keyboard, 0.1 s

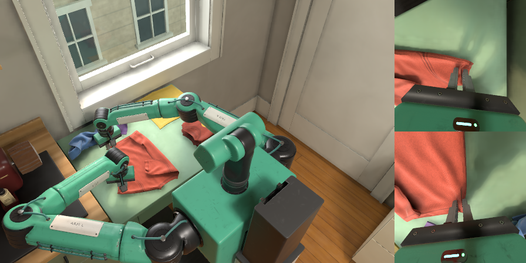R -395 1137 924, -2 100 2, -76 0 -65, 12. L -308 1137 721, -6 100 7, -98 -5 -17, 11. Base. Camera 1912, 0 74 67, 100 -1 0

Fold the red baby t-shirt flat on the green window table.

R> d1 w1 x3 L> d1 x2
